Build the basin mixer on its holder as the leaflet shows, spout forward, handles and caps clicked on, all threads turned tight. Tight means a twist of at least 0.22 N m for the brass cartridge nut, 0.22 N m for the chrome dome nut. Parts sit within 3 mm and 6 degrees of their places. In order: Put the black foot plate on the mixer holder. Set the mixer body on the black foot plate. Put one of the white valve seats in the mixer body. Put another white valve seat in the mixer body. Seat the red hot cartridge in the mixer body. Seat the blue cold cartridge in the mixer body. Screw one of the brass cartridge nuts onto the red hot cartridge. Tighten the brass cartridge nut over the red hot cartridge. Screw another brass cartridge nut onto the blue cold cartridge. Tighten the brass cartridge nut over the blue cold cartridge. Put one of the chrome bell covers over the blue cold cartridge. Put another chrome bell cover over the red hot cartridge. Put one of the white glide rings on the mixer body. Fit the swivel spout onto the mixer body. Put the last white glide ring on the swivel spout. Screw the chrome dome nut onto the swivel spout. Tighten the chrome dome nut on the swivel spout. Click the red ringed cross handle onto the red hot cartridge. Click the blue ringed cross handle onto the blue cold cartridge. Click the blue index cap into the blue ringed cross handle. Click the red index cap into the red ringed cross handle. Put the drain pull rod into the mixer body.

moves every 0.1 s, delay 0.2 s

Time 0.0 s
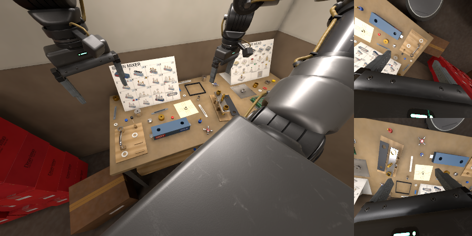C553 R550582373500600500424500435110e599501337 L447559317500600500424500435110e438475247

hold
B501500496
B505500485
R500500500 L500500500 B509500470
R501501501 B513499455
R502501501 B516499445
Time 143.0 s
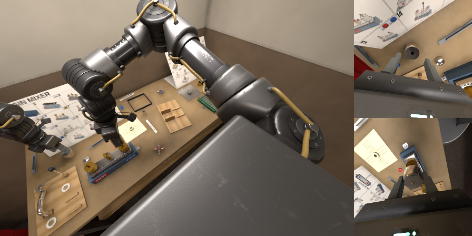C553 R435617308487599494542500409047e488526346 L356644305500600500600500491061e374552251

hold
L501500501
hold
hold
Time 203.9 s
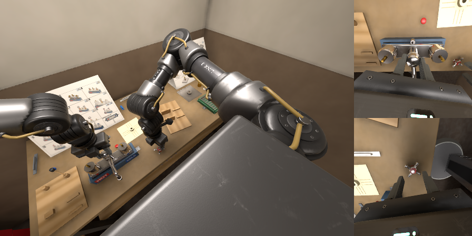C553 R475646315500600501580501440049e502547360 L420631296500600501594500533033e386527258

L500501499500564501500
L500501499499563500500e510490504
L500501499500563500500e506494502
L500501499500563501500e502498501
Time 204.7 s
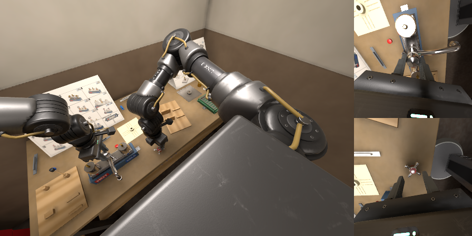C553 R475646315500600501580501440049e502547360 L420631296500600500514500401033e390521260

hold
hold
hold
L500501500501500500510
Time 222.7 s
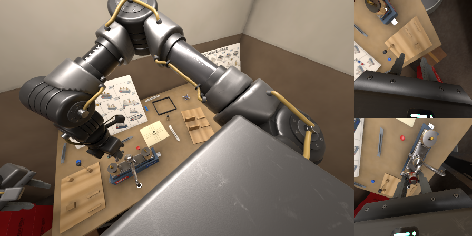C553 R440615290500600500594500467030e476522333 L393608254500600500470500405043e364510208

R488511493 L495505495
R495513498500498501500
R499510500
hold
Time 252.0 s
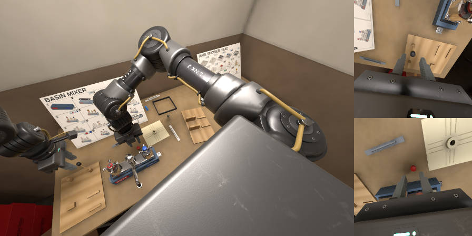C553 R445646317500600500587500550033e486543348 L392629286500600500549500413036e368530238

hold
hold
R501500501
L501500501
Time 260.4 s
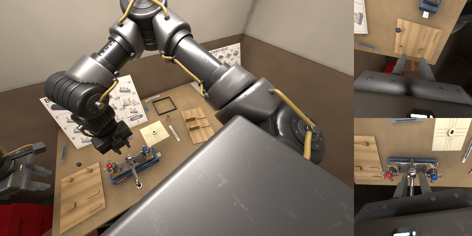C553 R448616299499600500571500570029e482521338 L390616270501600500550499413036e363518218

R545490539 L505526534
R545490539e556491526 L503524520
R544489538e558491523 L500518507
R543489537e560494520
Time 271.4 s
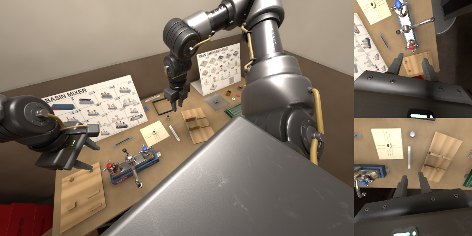C553 R500607345500600500571500570029e554516364 L432597281504600503500503400050e384504243

hold
hold
hold
hold
hold
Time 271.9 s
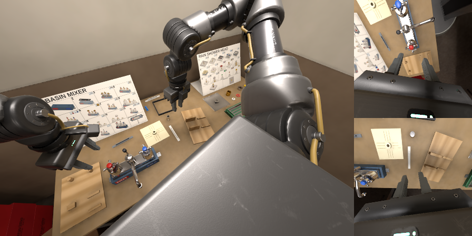C553 R500607345500600500571500570029e554516364 L432597281504600503500503400050e384504243

hold
hold
hold
hold
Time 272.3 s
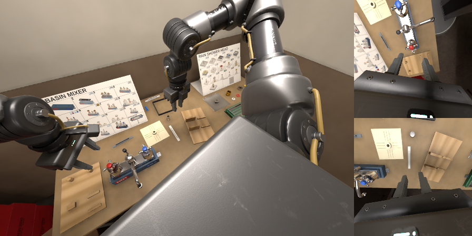C553 R500607345500600500571500570029e554516364 L432597281504600503500503400050e384504243

done
